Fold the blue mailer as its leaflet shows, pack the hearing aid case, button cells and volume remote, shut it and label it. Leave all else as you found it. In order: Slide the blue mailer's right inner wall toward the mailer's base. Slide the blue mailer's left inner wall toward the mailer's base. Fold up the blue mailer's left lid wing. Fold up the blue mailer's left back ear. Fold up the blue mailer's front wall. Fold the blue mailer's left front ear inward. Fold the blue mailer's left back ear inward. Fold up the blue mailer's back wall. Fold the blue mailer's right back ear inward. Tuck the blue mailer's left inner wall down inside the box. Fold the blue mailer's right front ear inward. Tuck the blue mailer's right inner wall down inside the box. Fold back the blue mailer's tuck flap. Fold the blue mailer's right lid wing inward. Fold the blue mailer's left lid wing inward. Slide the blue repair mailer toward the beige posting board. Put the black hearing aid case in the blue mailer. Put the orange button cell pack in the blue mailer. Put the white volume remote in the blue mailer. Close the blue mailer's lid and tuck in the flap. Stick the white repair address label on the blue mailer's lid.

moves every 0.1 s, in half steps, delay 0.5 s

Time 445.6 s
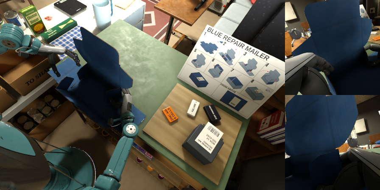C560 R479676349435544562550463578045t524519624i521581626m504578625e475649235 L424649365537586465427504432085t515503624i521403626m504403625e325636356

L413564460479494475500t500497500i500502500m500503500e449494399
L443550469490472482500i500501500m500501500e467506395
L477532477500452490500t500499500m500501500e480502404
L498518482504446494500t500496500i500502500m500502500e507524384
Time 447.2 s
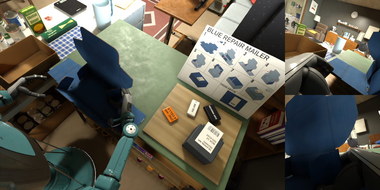C560 R479676349436544562550463578045t524519624i521581626m504578625e475649236 L391676355588542523523505403086t515504624i521403625m504403625e315638263

L523474529510496504500
L512446514518496506500
L512426506528496497500
L516416500536500487500i503494499
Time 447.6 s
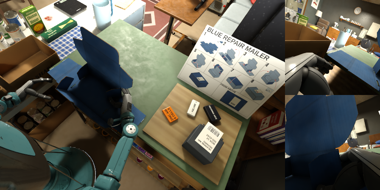C560 R479676349436544562550463578045t524520624i521581626m504578625e475649235 L393686359589542519521500402096t515508624i521397625m504398625e315643271

L520422487541514479500i502496499e439498538
L525428475547530475500e412502576
L533444467551536475500e424506596
L541458463551534477500e456512597
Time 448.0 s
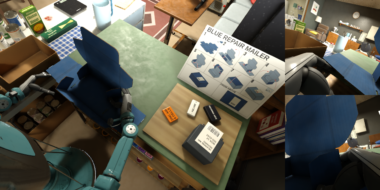C560 R479676349436544562550463578045t524520624i521581626m504578625e475649236 L397679364587541526524509403095t515509624i520400626m504398625e322646271

L547470471544532483500i501501500
L552480481534534491500
L556486503520540499500
L559488525512546510500i500501501
